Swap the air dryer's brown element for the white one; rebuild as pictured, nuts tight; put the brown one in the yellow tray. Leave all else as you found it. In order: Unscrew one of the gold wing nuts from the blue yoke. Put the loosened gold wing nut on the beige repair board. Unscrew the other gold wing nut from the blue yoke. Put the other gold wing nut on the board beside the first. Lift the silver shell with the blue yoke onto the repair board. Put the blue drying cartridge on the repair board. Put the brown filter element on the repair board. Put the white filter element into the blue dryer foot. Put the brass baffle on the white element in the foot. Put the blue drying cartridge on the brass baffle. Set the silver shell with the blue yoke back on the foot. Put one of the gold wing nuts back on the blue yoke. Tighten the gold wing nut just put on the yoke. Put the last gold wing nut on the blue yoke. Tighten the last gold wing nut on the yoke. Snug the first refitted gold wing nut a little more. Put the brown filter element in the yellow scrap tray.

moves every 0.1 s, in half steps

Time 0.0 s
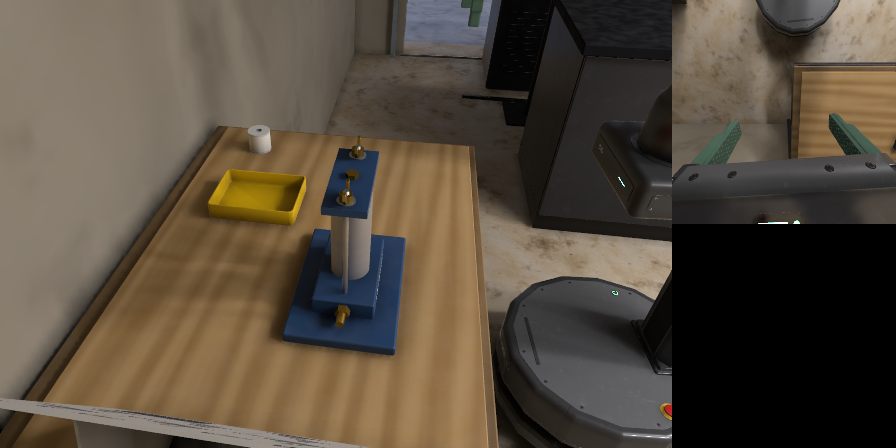C538 R567582519500600500491500400110e644486483

R502498499
B503504500
B512513500
B523524500
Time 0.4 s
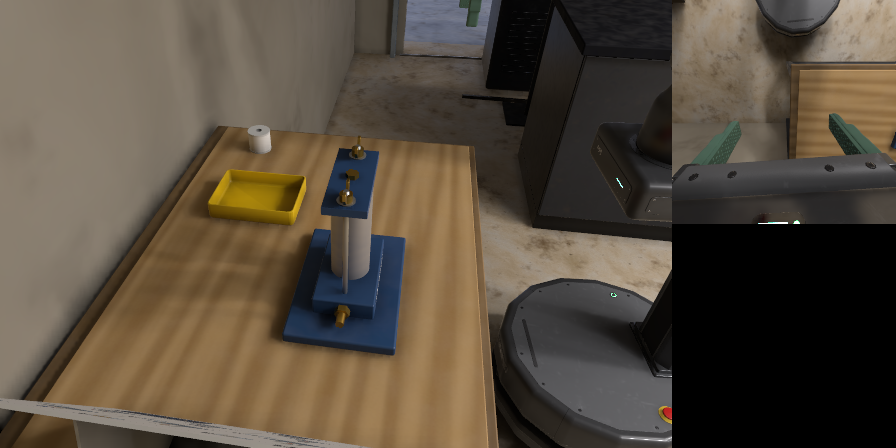C538 R565582516500600500490500400110e642486481

B532533500
B535538499
B534536499
B527529500
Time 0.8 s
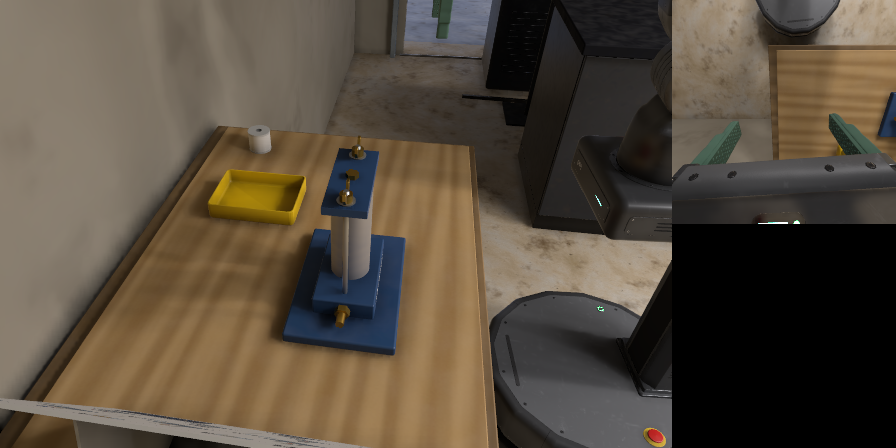C538 R549582503500600500490500400110e626486467

B517519500
hold
hold
hold
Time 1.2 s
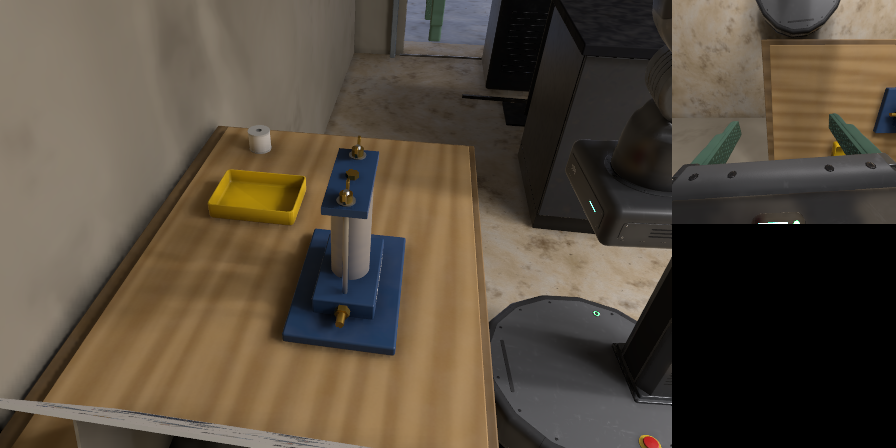C538 R546582499500600500490500400110e622486463

hold
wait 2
R502500499
hold
hold
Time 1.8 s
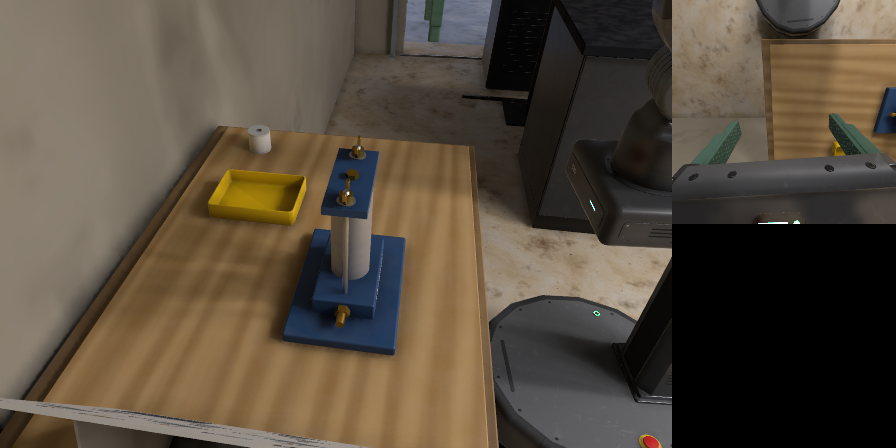C538 R545583499500600500490500400110e622486463

R497498486500500500460
R491498467500504500460
R480496443500512500460
R472496421500520500500
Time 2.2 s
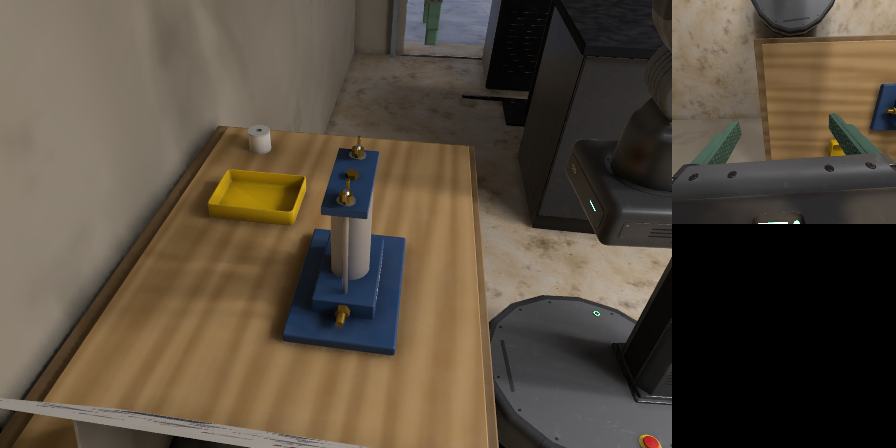C538 R542582492500600500486500401110e621486461

R468496405500530500500
R466494399500542500461
R464494398499548503500
R462496399499548503500
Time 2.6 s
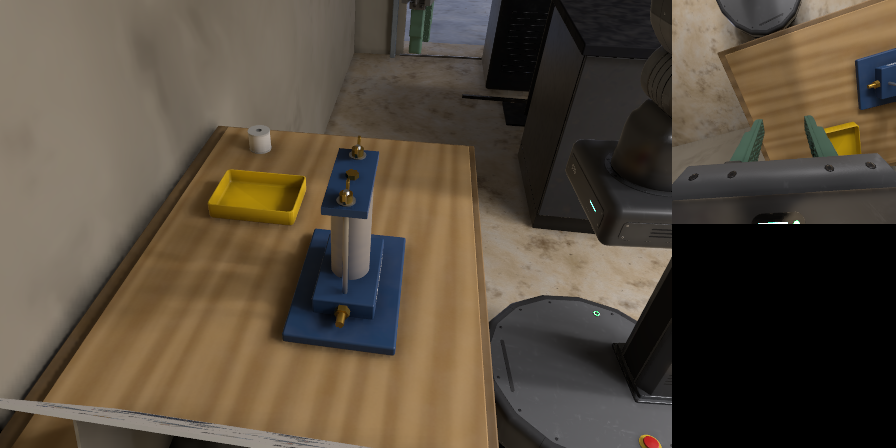C538 R536581474501600501463501407050e619486456

R464496398498548501500
R464494398498550501500
R464494398498550501500
R464494398498550501500
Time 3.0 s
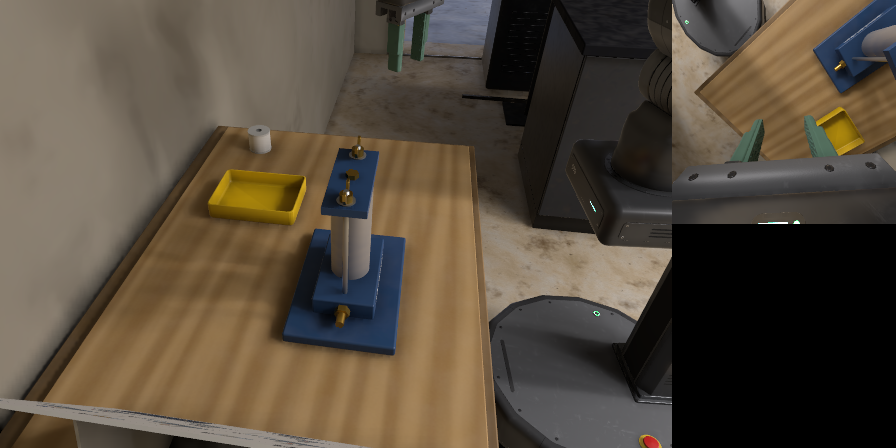C538 R526580449500600500428500430050e613489449

R464496398500550500500
R465496400500550500500
R465496400498548501500
R466494399499548503500
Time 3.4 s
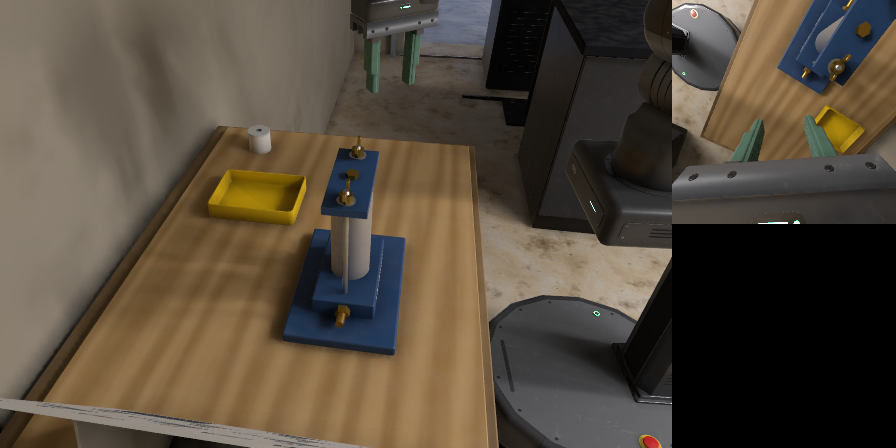C538 R518580427501600501408501461050e605493440

R466494399499550503500
R466494399498550501500
R465496400498548501500
R465496402500546500500
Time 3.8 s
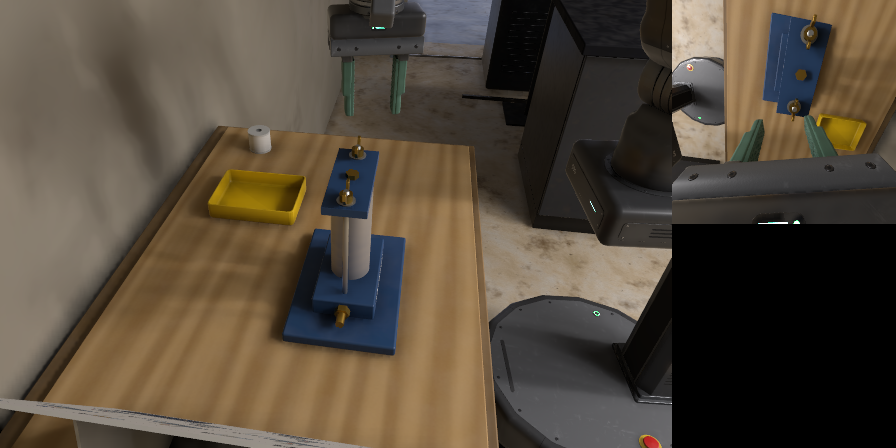C538 R510579407500600500400500493050e596500430

R467494406500536500500
R470494415498526501500
R480496437499514503500
R489496462499506503500
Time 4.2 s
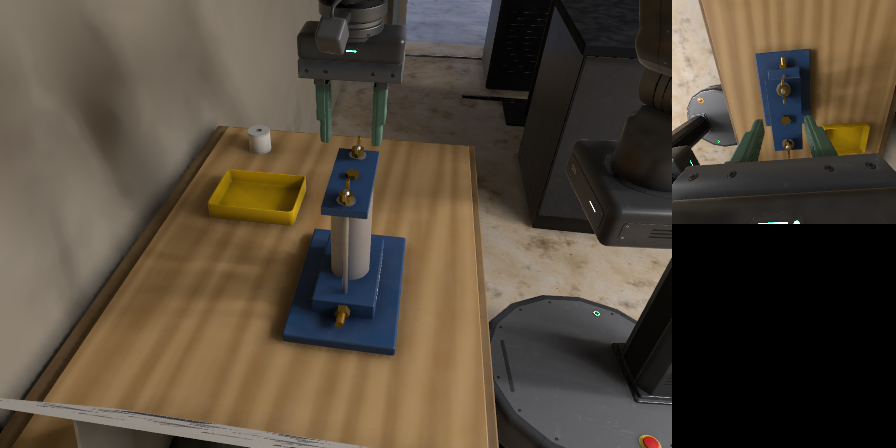C538 R503578388501600501402501518050e588509419

R497496484
hold
hold
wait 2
R503496503
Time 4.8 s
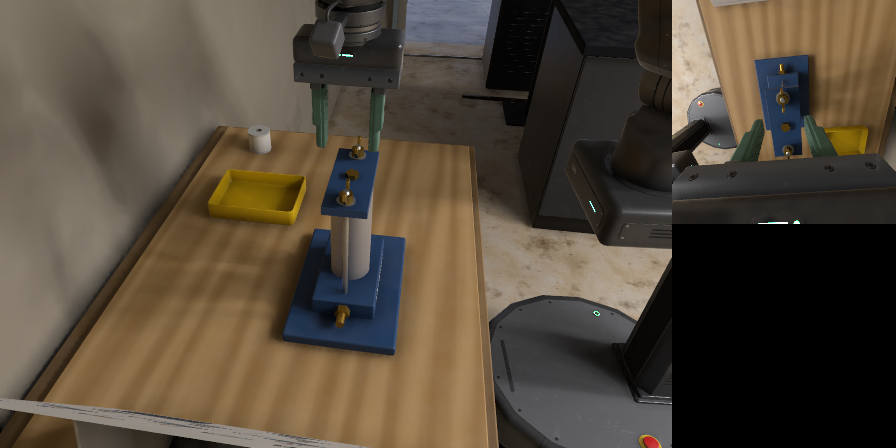C538 R502578384500600500402500519050e588510418

R504496505
hold
hold
hold
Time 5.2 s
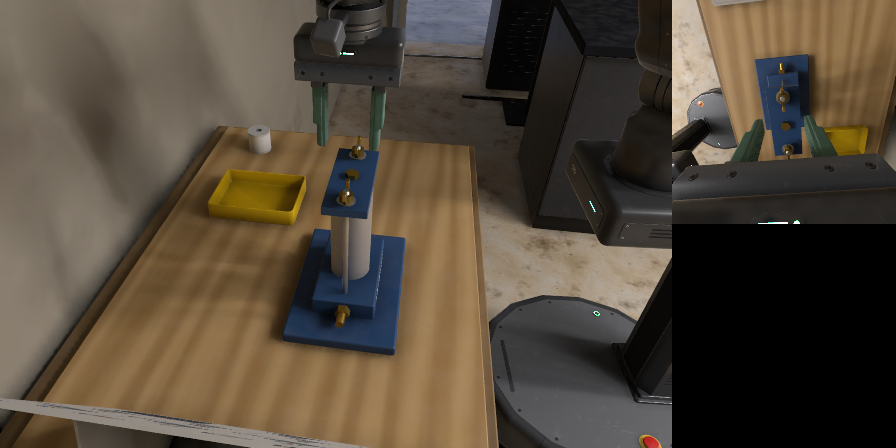C538 R502578384500600500402500519050e588509419

R501508497500500500490
R502518495
R500534489
R502544487
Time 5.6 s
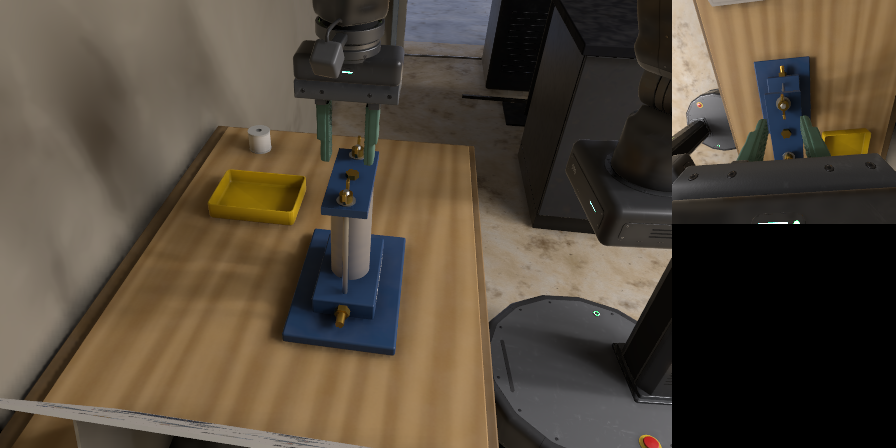C538 R501583382500600500402500519040e587511417

R500550487
R502548493
R502538499
R503526501
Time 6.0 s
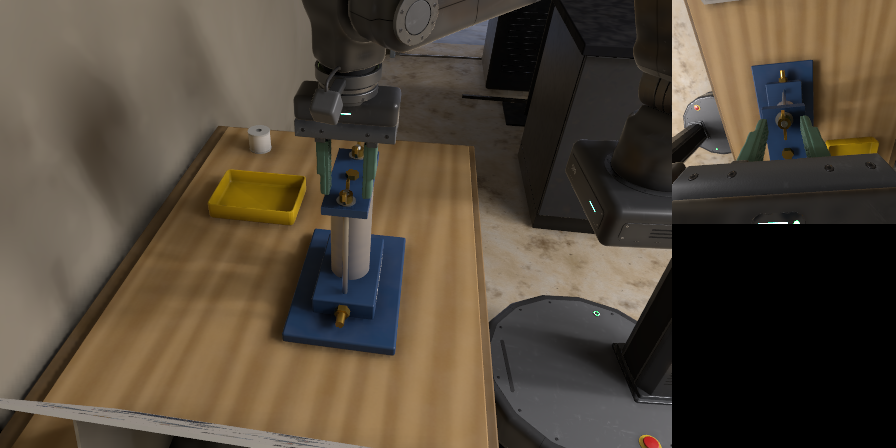C538 R501593381500600500402500519040e585513415

R503512501
hold
hold
R501498502500500500460
hold
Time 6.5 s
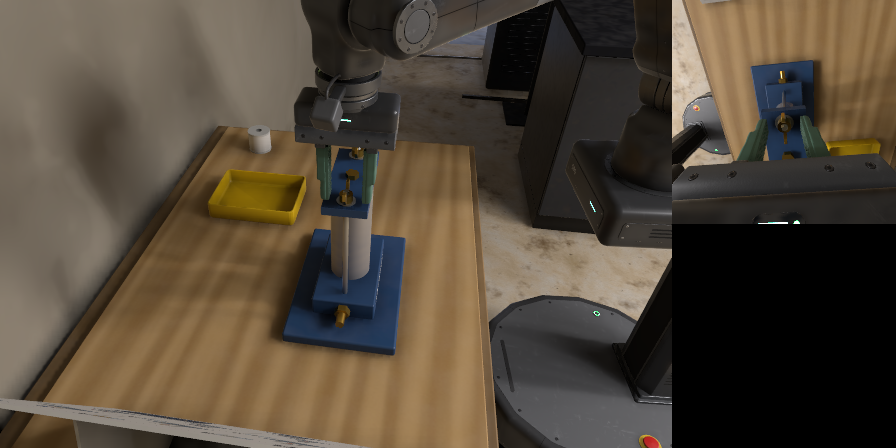C538 R501594381500600500402500519040e585514415

hold
hold
hold
hold
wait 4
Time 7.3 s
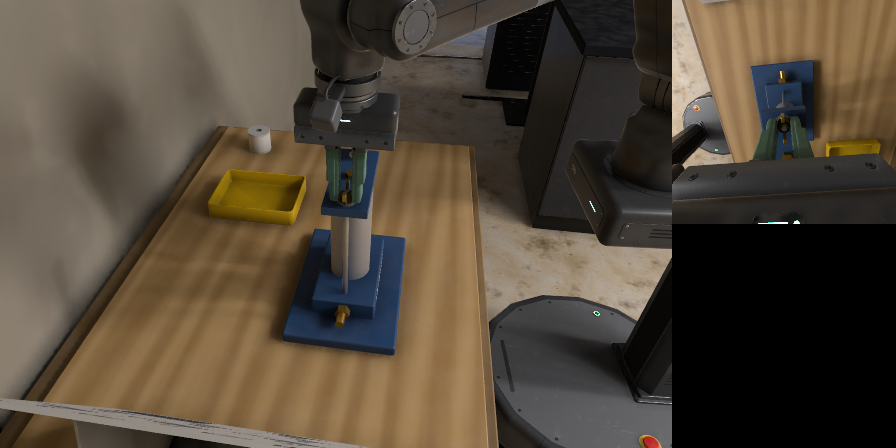C538 R501594381500600500402500519016e585514415

R503498503500456500500
R503498503500412500500
R503498503500398500500
R503498501499396498500
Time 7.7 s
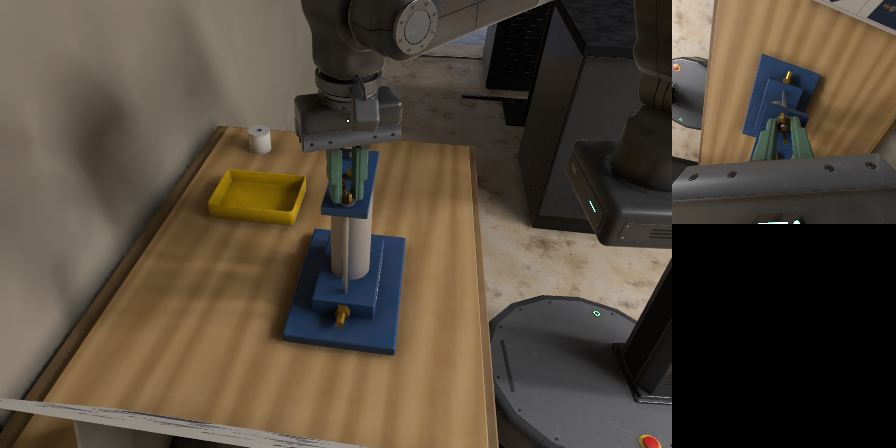C538 R501594381500600500403500477016e585514415

R503498501499396498500
R501498502500396500500
R501498502500396500500
R501498502500402500500
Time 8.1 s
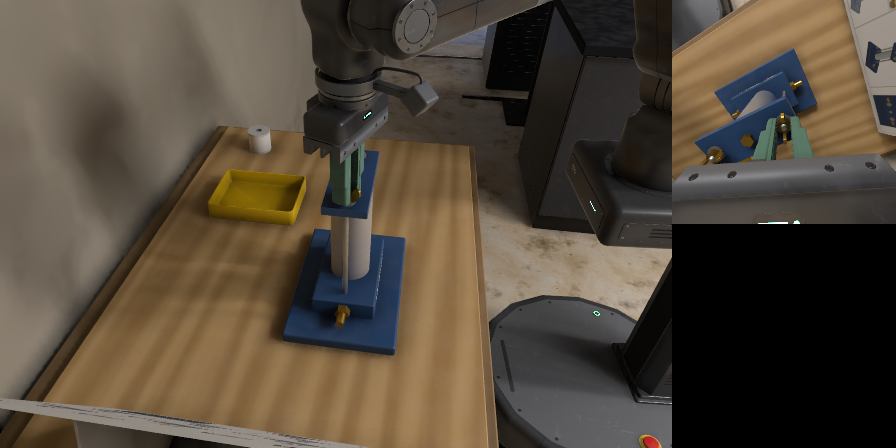C538 R501594381500600500455500411016e585514415

R501498502500438500500
hold
hold
hold
R501498502500500500540
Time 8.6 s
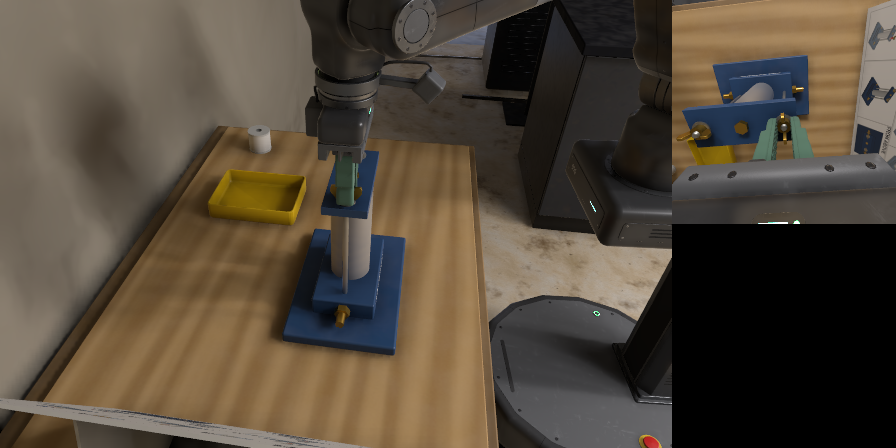C538 R501594381500600500481500402016e585514415

hold
hold
hold
hold
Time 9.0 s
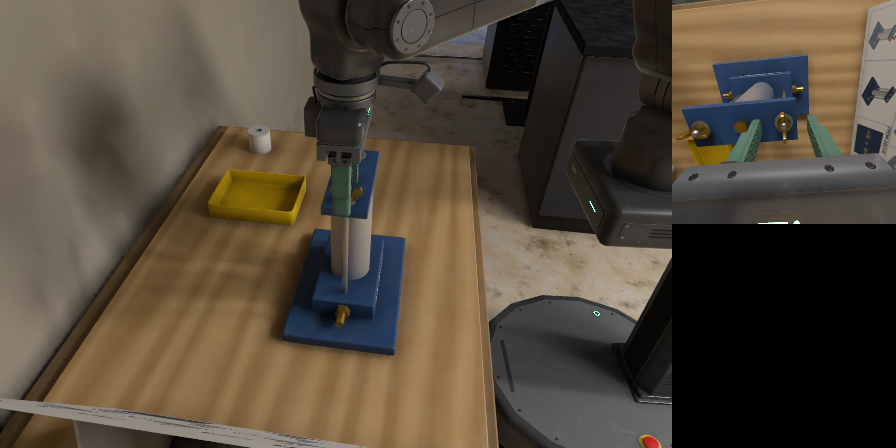C538 R501594381501600500481500402056e585514415

hold
R502492493
R499484479
R488482479
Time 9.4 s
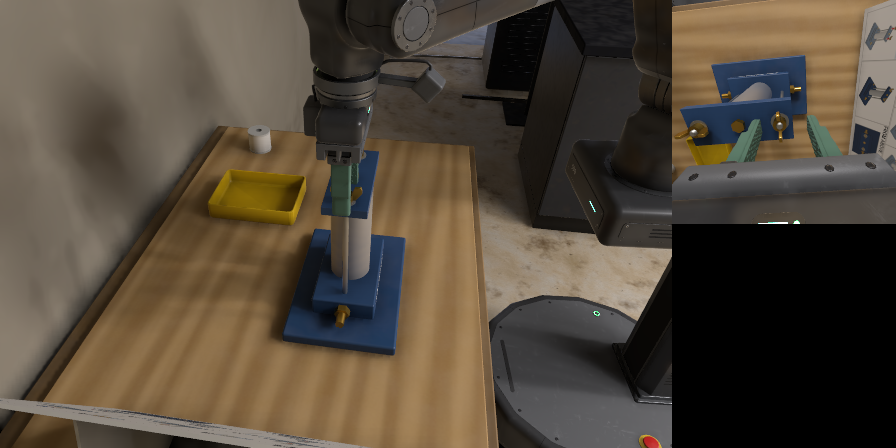C538 R501593379500600500481500402056e584515414

R471490491
R465498491
R472498476
R493496462
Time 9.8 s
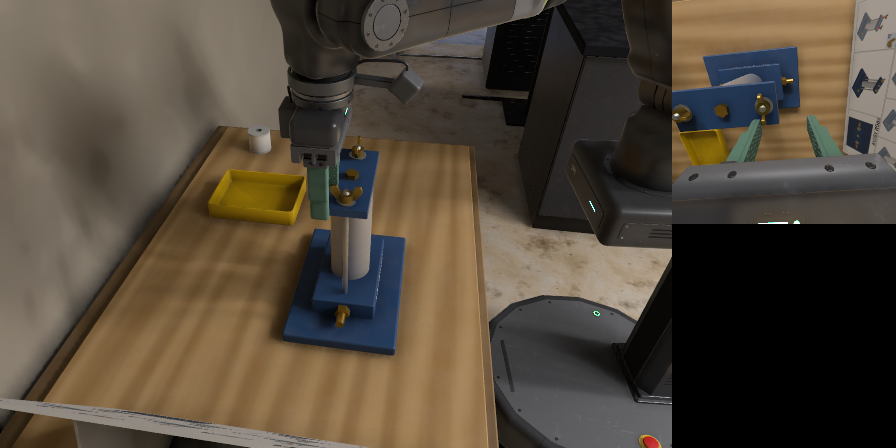C538 R494592375501600501481501402056e579522411

R513496459
R528498467499500503500
R540498482
R544496497
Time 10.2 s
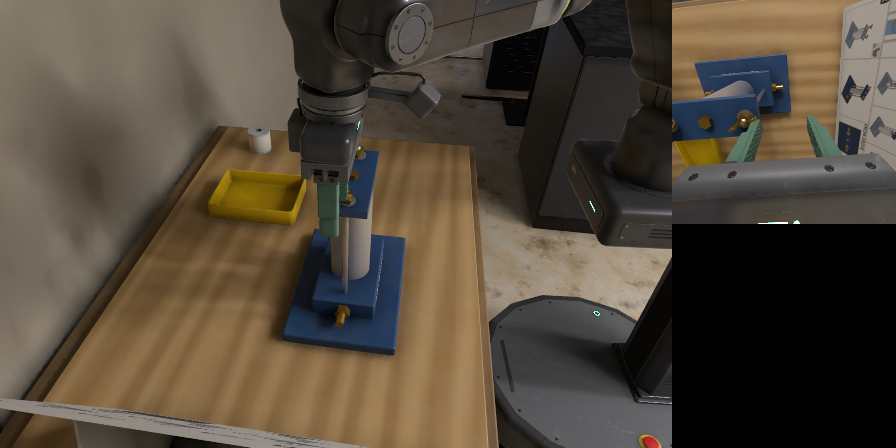C538 R498592368500600501481501402056e582521408

R546496509
R537496527
R519496542
R497498546
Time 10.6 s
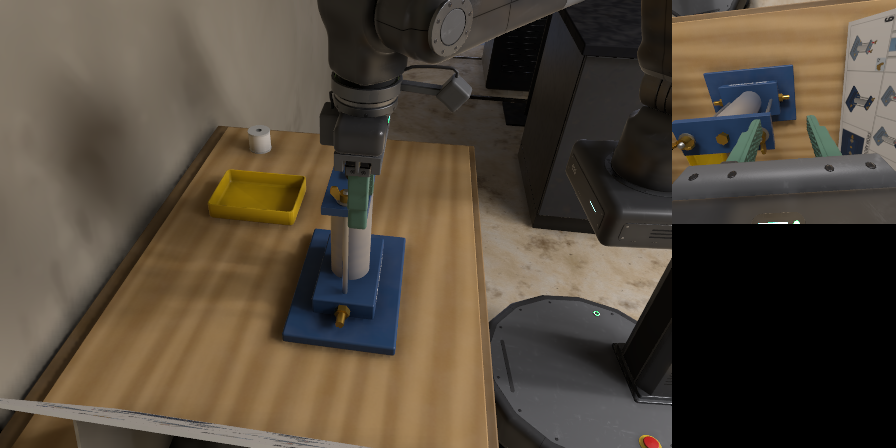C538 R505591372500600500482500402055e588513412

R479498535
R464498523
R458498513
R459498498
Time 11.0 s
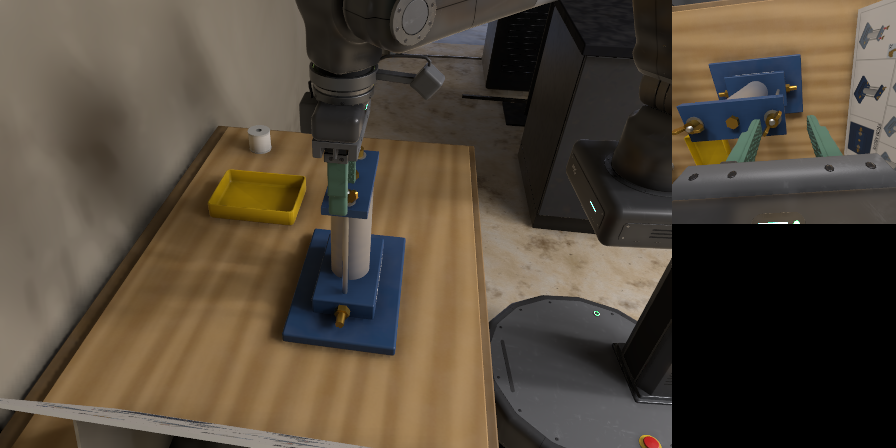C538 R499591377500600500481500402056e583516413

R469498477
R485498465
R504498458
R523498464
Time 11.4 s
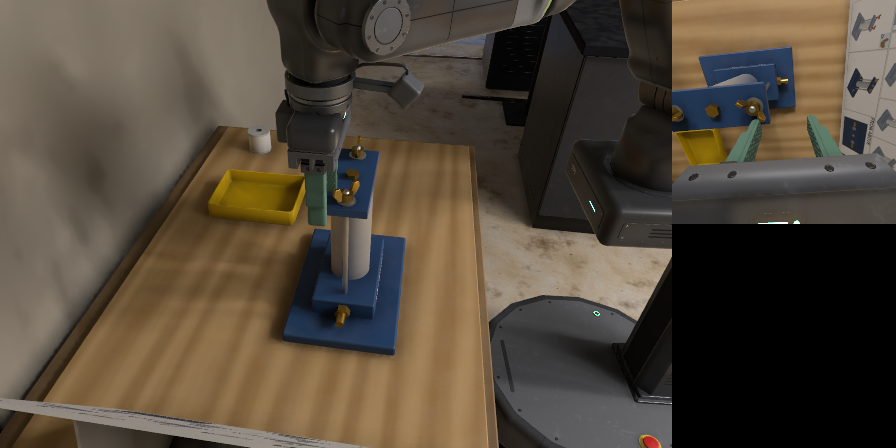C538 R494591373500600501481501402056e579523409

R536498477
R545496495
R549496506
R542496521
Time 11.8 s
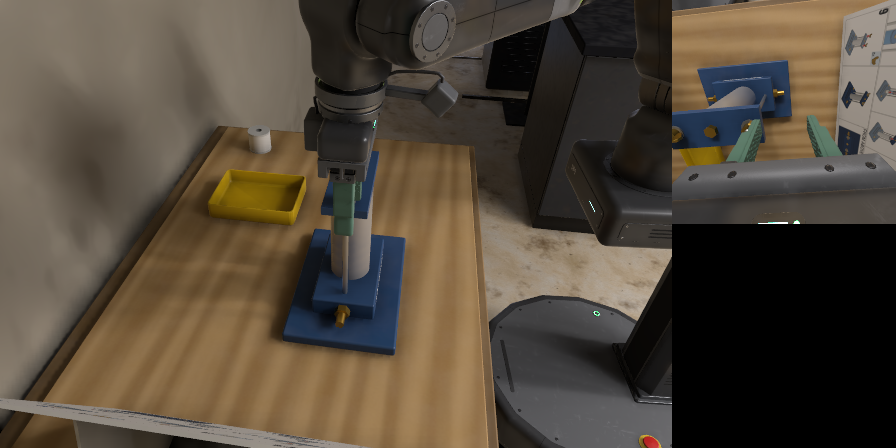C538 R501591368500600500481500402056e585517409

R524496538
R503498544
R482498538
R465498527
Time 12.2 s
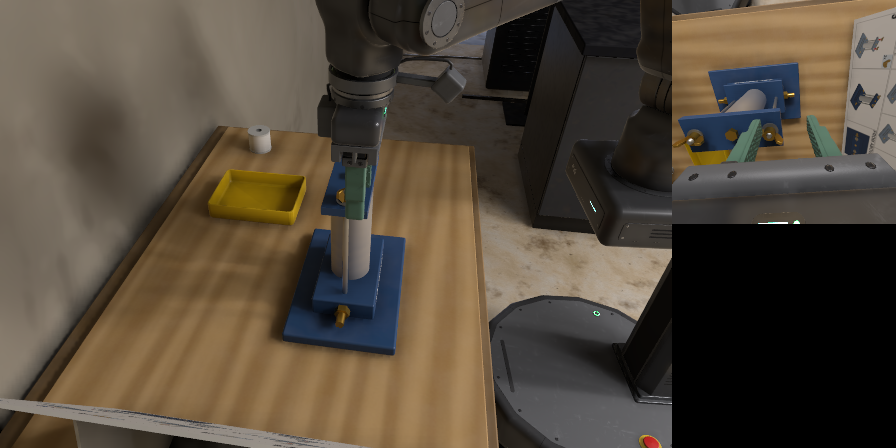C538 R504591375500600500481500402055e587513413

R460498518
R461498503
R466498482
R479498465
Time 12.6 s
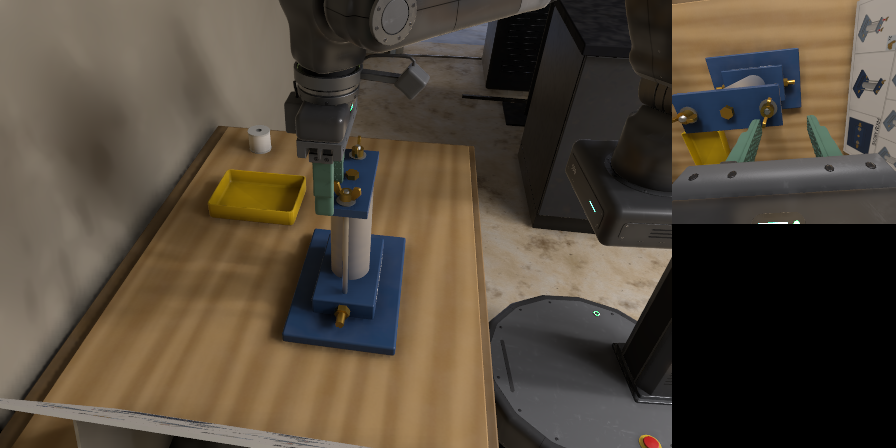C538 R496591377500600500481500402056e580520412

R498498458
R516498462
R534496475
R543496491
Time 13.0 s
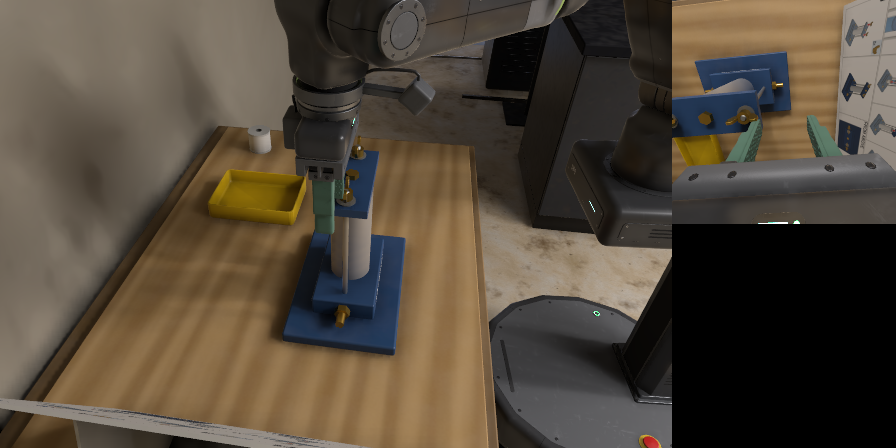C538 R497591369500600501481501402056e581522408

R549496502
R544496516
R528496537
R507498544
